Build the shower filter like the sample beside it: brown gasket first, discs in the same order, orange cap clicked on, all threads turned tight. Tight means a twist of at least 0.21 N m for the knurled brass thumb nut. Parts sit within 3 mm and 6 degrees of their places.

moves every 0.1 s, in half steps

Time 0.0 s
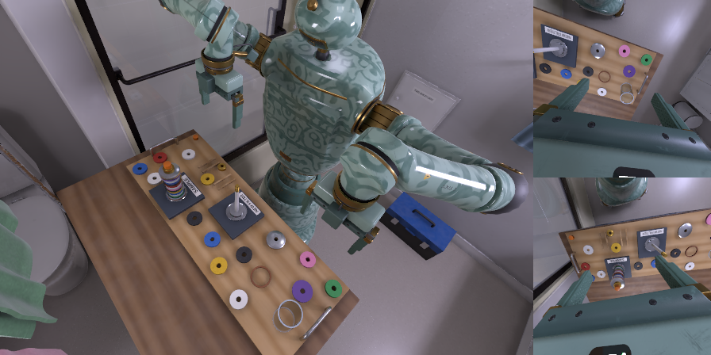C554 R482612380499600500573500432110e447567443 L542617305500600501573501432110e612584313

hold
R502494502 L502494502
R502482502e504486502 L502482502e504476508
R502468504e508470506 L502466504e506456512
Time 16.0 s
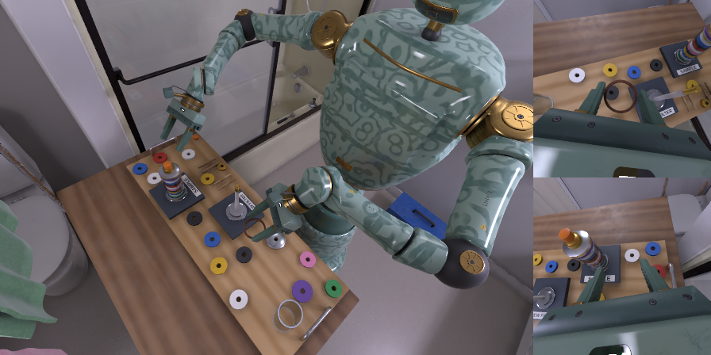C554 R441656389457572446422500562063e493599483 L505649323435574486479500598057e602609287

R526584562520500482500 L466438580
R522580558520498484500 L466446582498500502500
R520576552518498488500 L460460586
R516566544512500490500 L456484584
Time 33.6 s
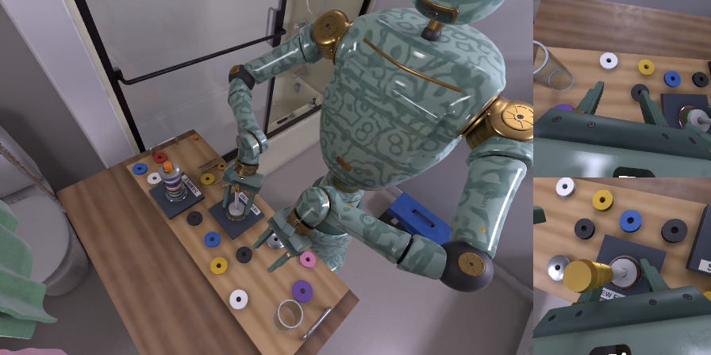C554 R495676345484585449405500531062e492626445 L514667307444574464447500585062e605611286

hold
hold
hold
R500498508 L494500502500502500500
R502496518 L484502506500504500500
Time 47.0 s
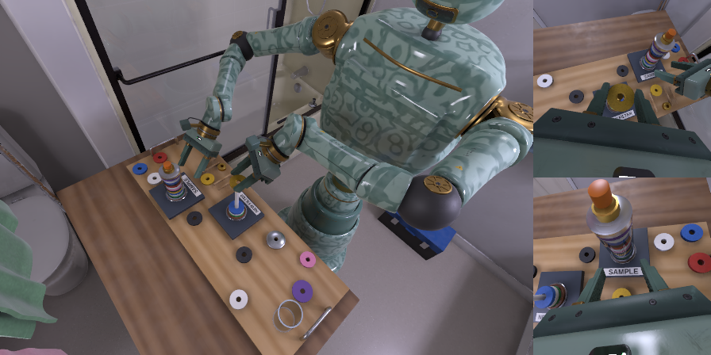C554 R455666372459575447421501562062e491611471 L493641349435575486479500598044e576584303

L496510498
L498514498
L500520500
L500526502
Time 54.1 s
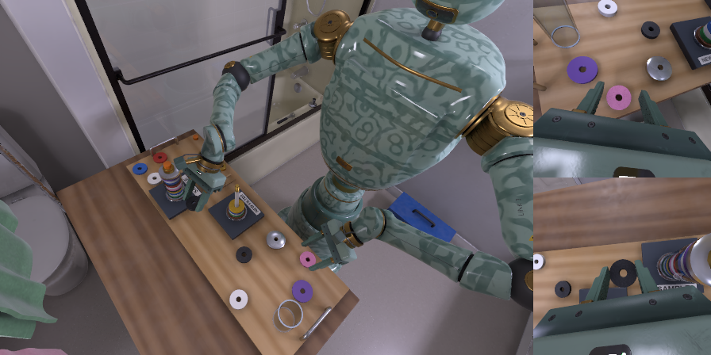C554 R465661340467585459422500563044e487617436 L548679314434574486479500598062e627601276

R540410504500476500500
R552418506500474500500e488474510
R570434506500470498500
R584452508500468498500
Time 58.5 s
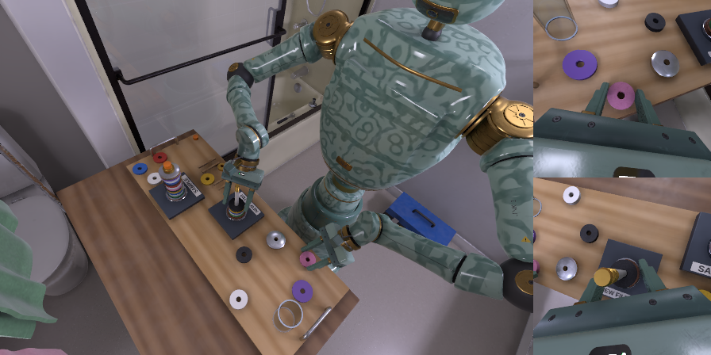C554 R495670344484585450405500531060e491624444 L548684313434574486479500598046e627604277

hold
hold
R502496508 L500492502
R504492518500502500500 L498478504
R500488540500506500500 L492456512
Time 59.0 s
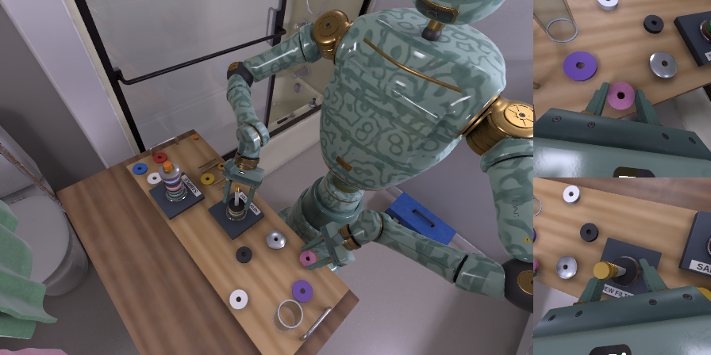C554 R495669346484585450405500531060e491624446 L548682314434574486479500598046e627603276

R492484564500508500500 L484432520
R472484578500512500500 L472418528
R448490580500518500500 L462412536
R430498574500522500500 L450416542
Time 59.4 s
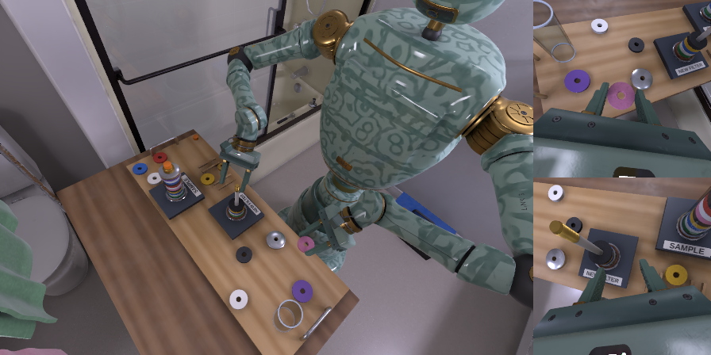C554 R489667362479585451409500540060e490617461 L542665319434574486479500598046e621595276

R418502564500522500500 L440422544
R412506556500522500500 L432430546e416454524
R406508550502522500500 L426438548e412454534
R404508542502522500500 L420446550
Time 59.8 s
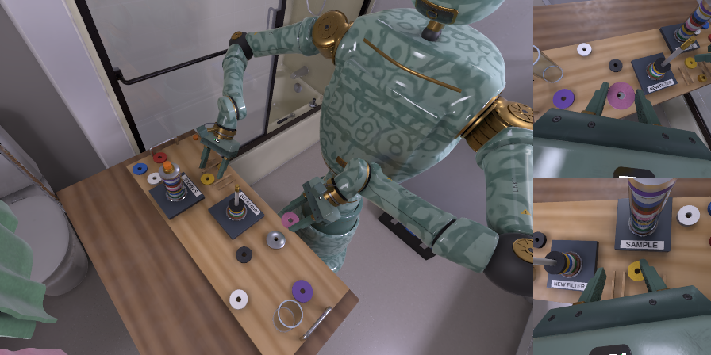C554 R470668374471585456417501555060e490611471 L528650329435574486479500598046e603585281

R400508536500520502500 L416452550
R400510532500520502500 L414460550
R398512526500520500500 L412468552
R400514514500518500500 L414478550
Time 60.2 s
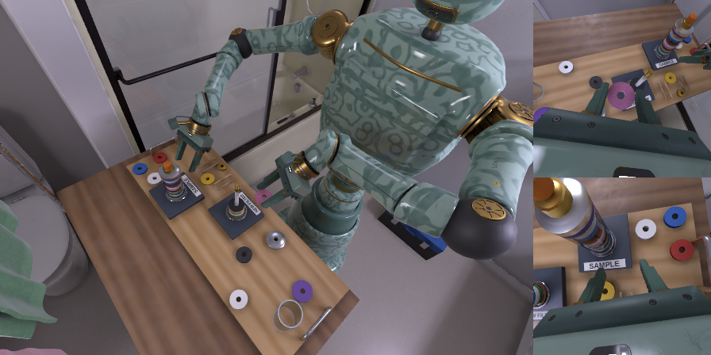C554 R447671381465585461426501567060e490609470 L509641341435575486479500598046e586579292

R400518500500514502500 L418488544500500502500
R410524484500512502500 L436496534
R426528470500508502500 L458502522
R450526468500504502500 L480504510
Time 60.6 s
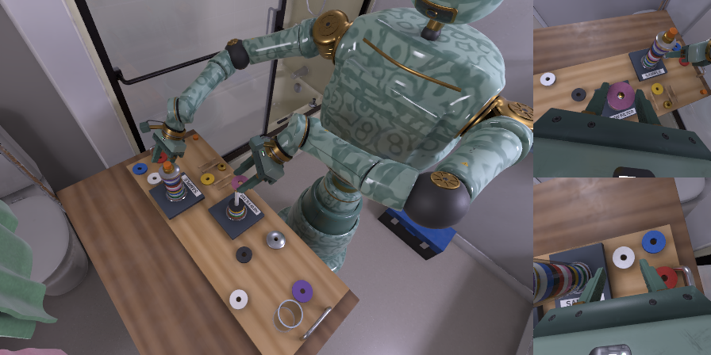C554 R427676379462585464432501574060e487614458 L494640349435574486479500598046e576580303

R472518474
R488508484 L500498500
R498502492
hold
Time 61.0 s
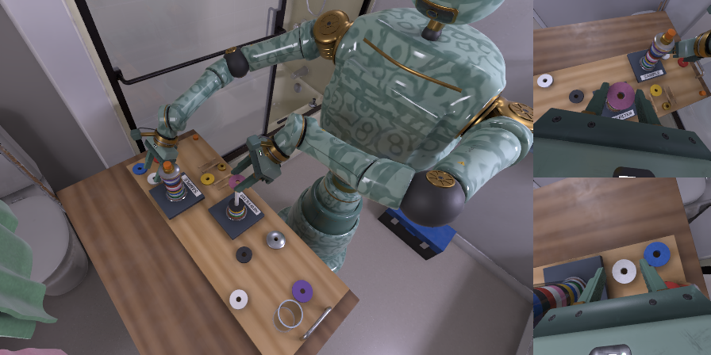C554 R423679375461585464433500574060e487616452 L493640349434574486479500598046e576581303

L502500500
hold
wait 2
R502500498
hold
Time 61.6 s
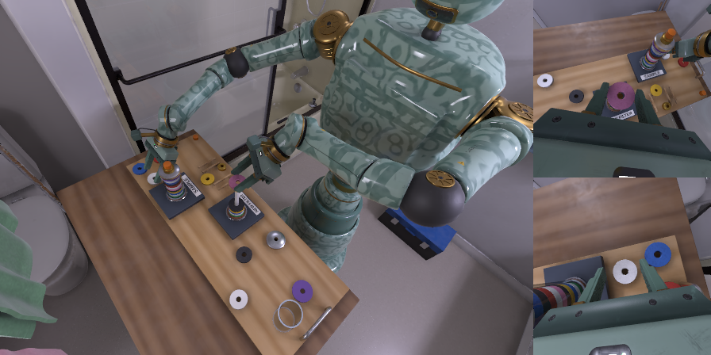C554 R423679375461585464433500574060e487616452 L493640349434574486479500598046e576581303

hold
hold
L500502500
L498508500
L498514500
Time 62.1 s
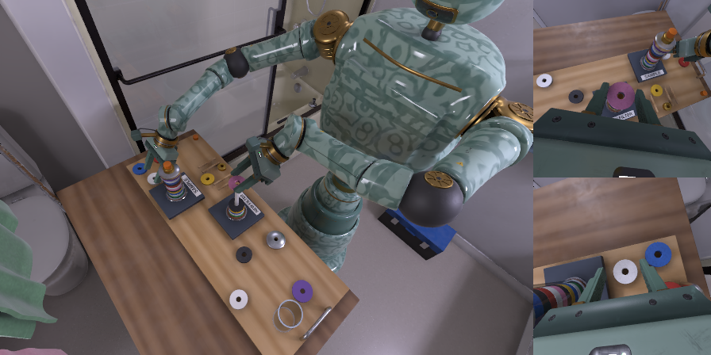C554 R423679374461585464433500574060e487616451 L493642349434574486479500598046e575581303

L500520500
L502528500
L502538500
L500560500
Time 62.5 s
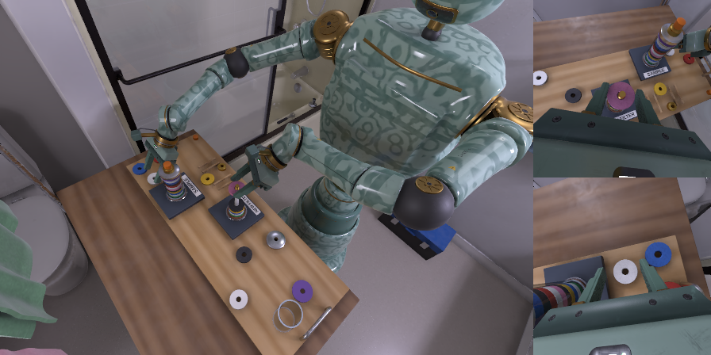C554 R423679374461585464433500574060e487616451 L493648349434574486479500598046e575586304

L500578500
L502578500
L502566500
L502546500
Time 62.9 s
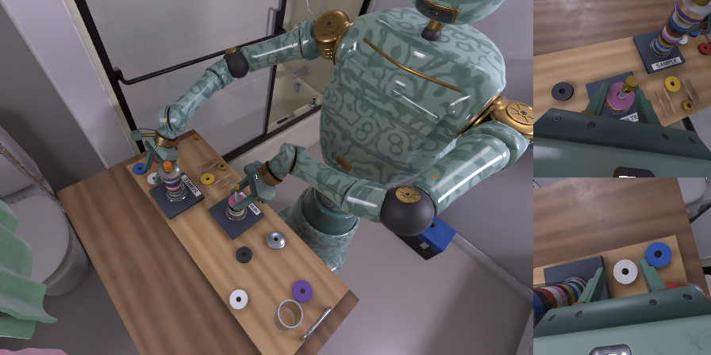C554 R423679374461585464433500574060e487616451 L493665349435574486479500598046e575596306

L502526500
L502510500
hold
hold
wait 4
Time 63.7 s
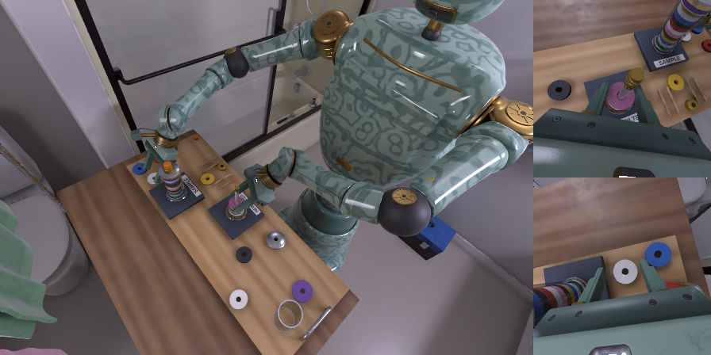C554 R423679374461585464433500574060e487616451 L493668349434574486479500598046e575599307

R502498500500500500495 L502496500500500500516
hold
hold
hold
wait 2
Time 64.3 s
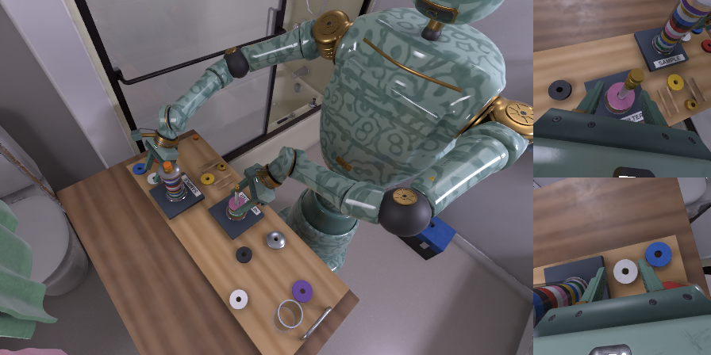C554 R423679374461585464433500574055e487616451 L493667349434574486479500598062e575599307

R500504502 L508496500500498500500
R498516502 L520494500
R498524500 L538490490500494500500
R498526500 L562486470500486500500
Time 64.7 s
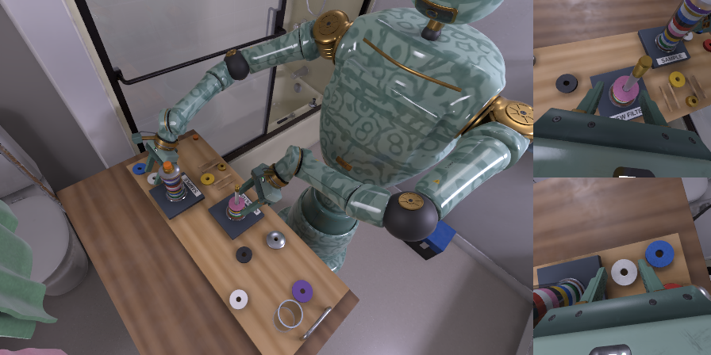C554 R423683374461585464433500574055e488617450 L499665347435574483475500597062e577598304

R500518500 L570486446500480500500
R502508500 L562492420500478500500
L548500402500476500500
L537506392500476500500
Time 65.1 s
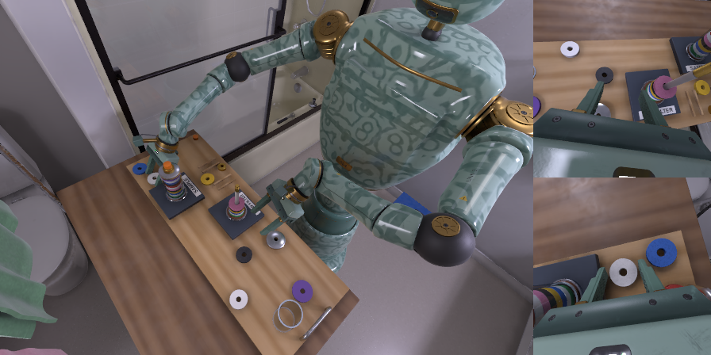C554 R423685375461585464433500574055e488618449 L511665329439574473459500591062e587597293

L524508394500480500500
R500498500 L514508400500482500500
L508506420498484500500
L506502446498488500500
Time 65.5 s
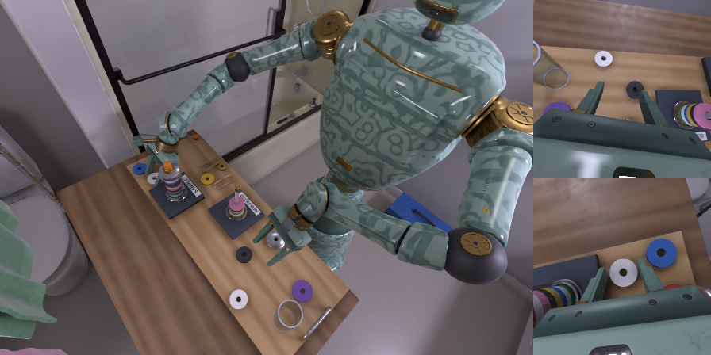C554 R423685374461585464433500574055e488618449 L514666309443574465448500585062e597596286

L504500472500494500500
L502500490
hold
hold
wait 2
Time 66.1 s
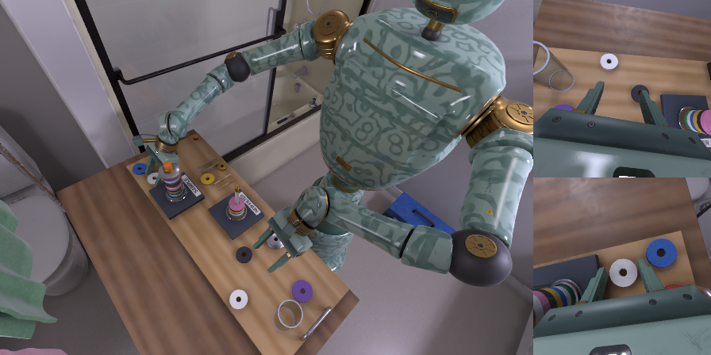C554 R423685374461585464433500574055e488618449 L514667307443574464447500585062e598596285

hold
L500500502
hold
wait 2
R500498500500500500483
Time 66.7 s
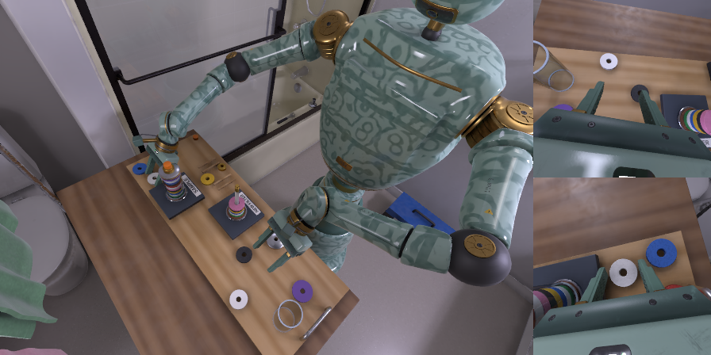C554 R423685374461585464433500574055e488618449 L514667307443574464447500585062e598596285

hold
hold
hold
R502494502
R504482502500498500500
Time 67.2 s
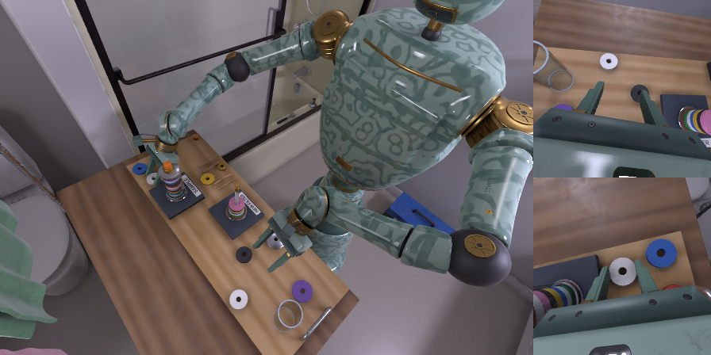C554 R423684374461585464433500574044e488618449 L514667307443574464447500585062e598596285

R510462504500492500500
R522442508500486500500
R536428514500480500500
R552422518500476500500
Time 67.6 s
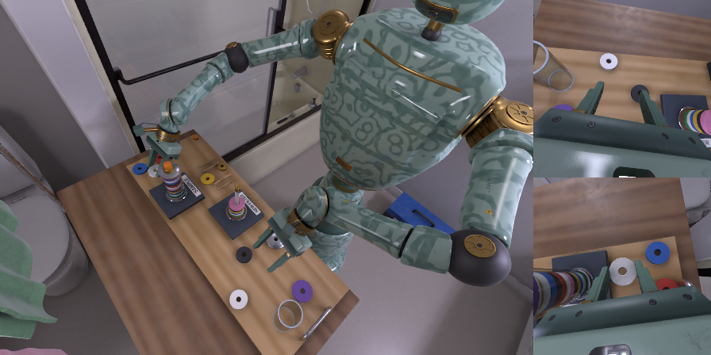C554 R427673376464585461426500567044e487613458 L514667307443574464447500585062e598596285

R566426518500476498500
R574430512500476498500
R580434500500476498500
R582438486500478498500
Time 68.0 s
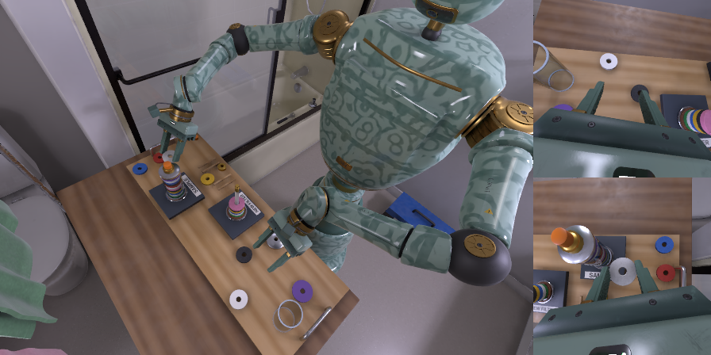C554 R442657379471585455415500553044e488604470 L514667307443574464447500585062e598596285

R584442472500480498500
R582450460500482498500
R580456450500484498500
R578462442500486500500 L500498500
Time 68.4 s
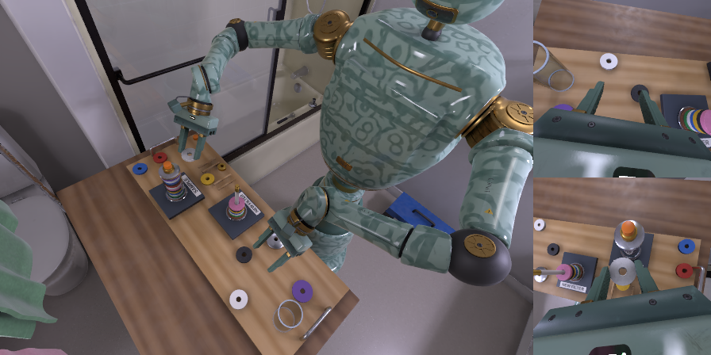C554 R460646371478585452409500541044e486602469 L514667307443574464447500585062e598596285

R578468438500488500500
R578474436500490500500
R578482436500492498500
R578488438500494498500
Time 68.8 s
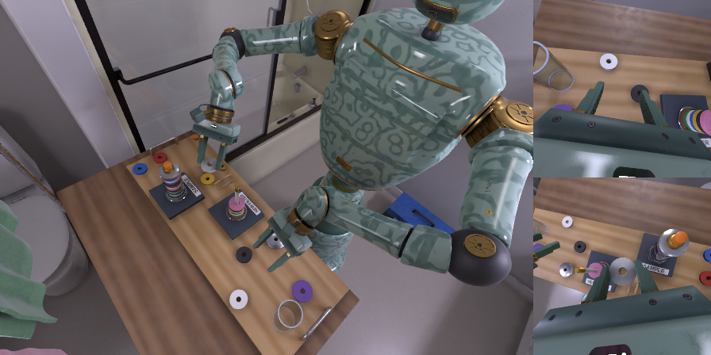C554 R475641359482585450406500535044e483605456 L514667307443574464447500585062e598596285

R578494444500494500500
R574500452
R560502462498498500500
R540502476
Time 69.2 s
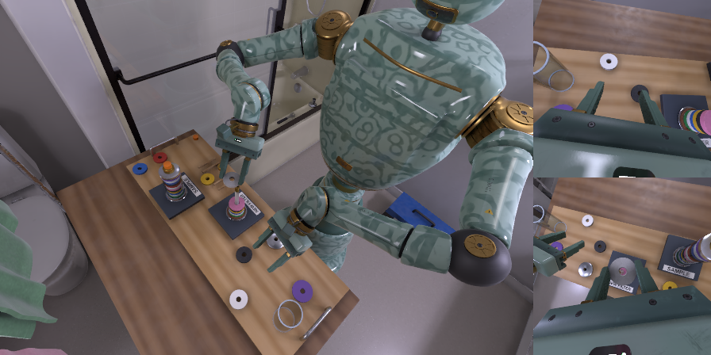C554 R493640346483585450405500532044e483608443 L514667307443574464447500585062e598596285

R522500490500498500500
hold
R502500500
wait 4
R500500502
hold
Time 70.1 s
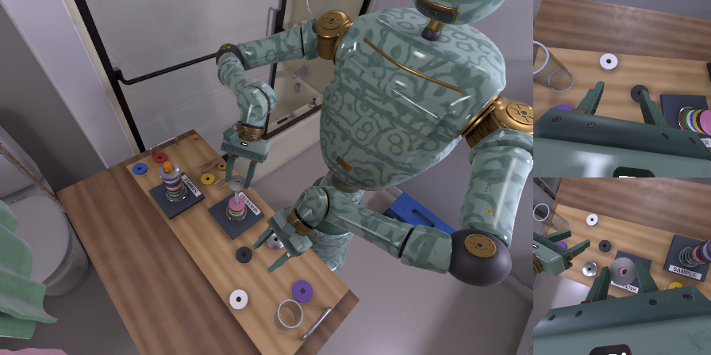C554 R495640345484585450405500531044e483608441 L514667307443574464447500585062e598596285

hold
hold
R498502502
R498508504
R500512504
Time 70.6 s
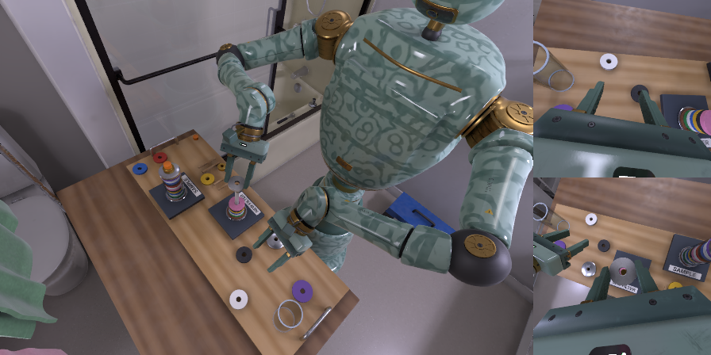C554 R495642345484585449405500531044e483609442 L514667307443574464447500585062e598596285

R502518502
R500524500
R500530500
R502550502
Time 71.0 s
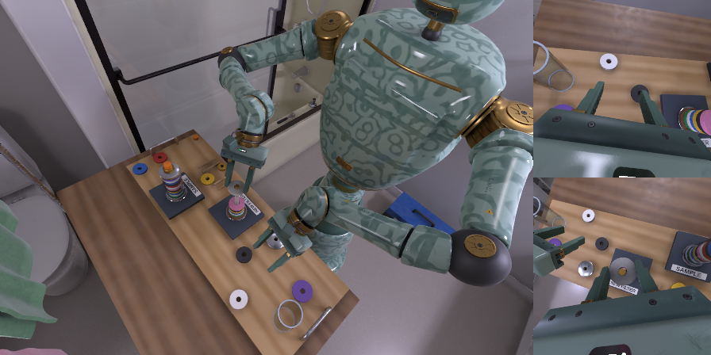C554 R495648345484585450405500531044e484611442 L514667307443574464447500585062e598596285

R502570502
R500576500
R500568500
R500548502
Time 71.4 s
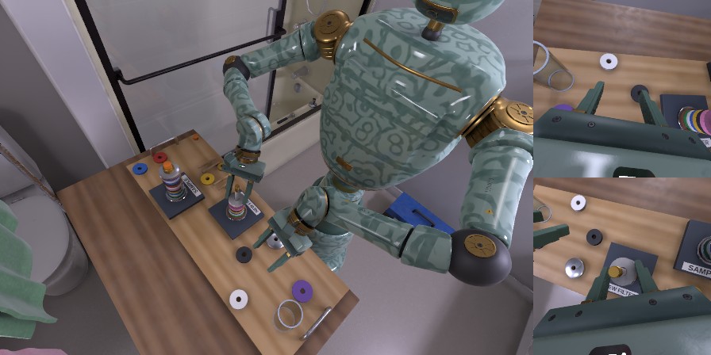C554 R495664345484585450405500531044e488619444 L514667307443574464447500585062e598596285

R500528502
R502512500
hold
hold
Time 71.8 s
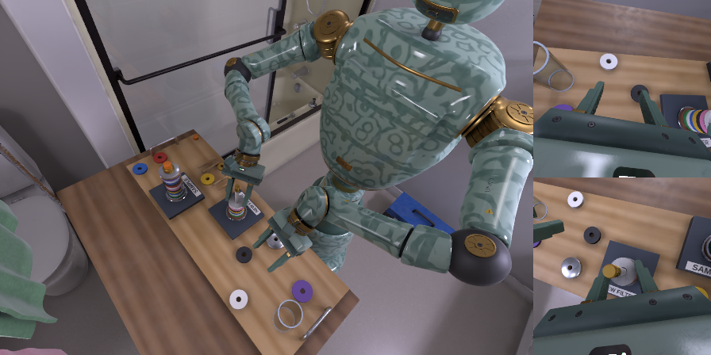C554 R495666345484585449405500531044e489620445 L514667307443574464447500585062e598596285

R500500500500500500519
hold
hold
hold
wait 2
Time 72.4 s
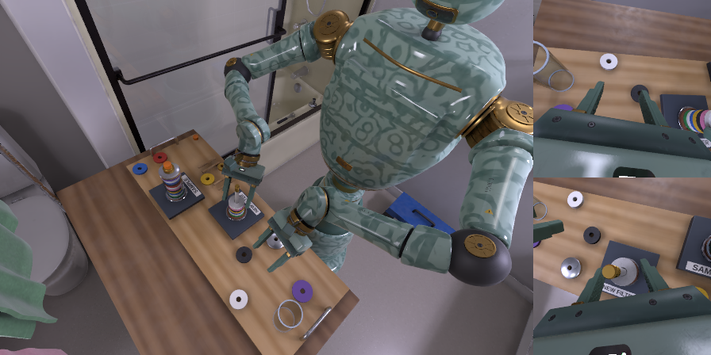C554 R495666345484585449405500531063e489620445 L514667307443574464447500585062e598596285

R502496508
R502496520
R496492540500508500500
R484488564500518500500
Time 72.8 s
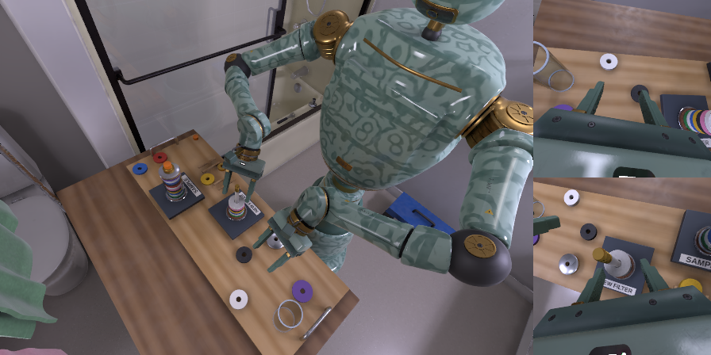C554 R495665350483585450406500533063e488619449 L514667307443574464447500585062e598596285

R464486578502532500500
R438486580502550500500
R416490576500564500500
R406494568500572500500
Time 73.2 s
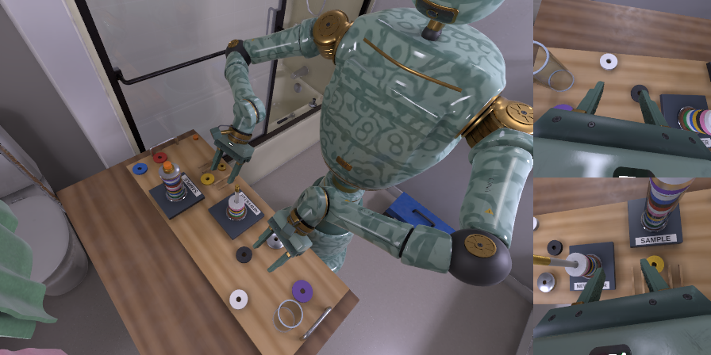C554 R479662368464585461427501569063e488614461 L514667307443574464447500585062e598596285

R402498562500574500500
R400502560502574500500
R402506560502574500500
R404510560500574500500
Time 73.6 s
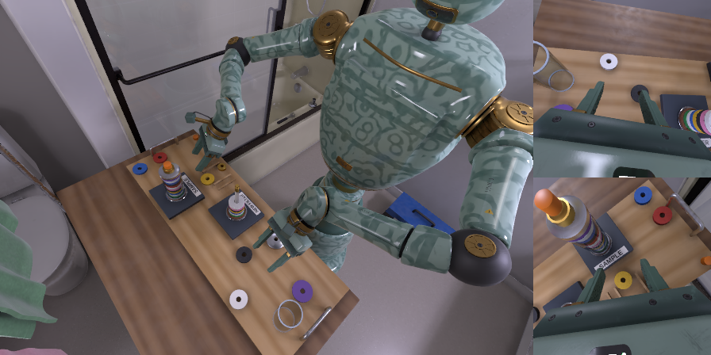C554 R458663382450585486475501597063e488613462 L514667307443574464447500585062e598596285

R406514560500574502500
R408520562502574502500
R410528558502574500500
R412534554500576500500
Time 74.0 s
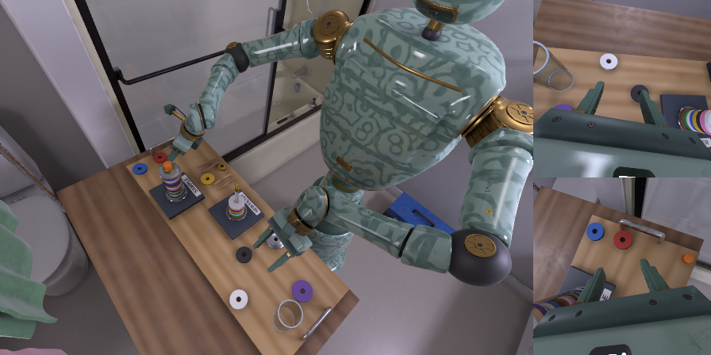C554 R438669394450585516530500596063e487614457 L514667307443574464447500585062e598596285

R418542546500574500500
R426546534500570502500
R446540520500556502500
R466528508500538502500
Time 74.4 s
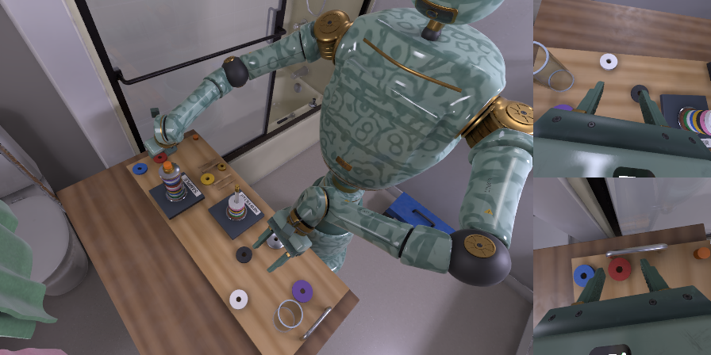C554 R424677401462585536568500574063e487617440 L514667307443574464447500585062e598596285

R482514502500520502500
R494506498500508500500
R500500498
hold
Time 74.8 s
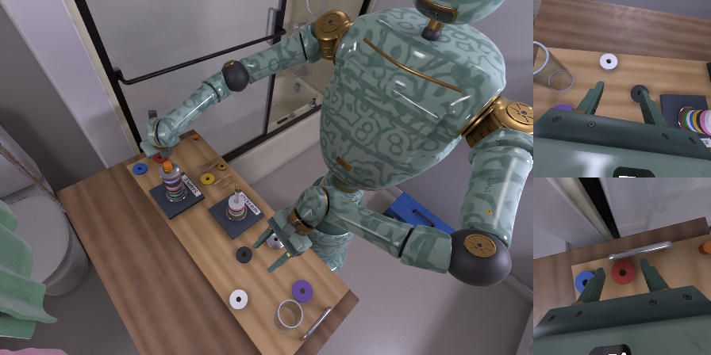C554 R422679401465585539574500567063e487617434 L514667307443574464447500585062e598596285

hold
R500510500
R498520500
R498524500
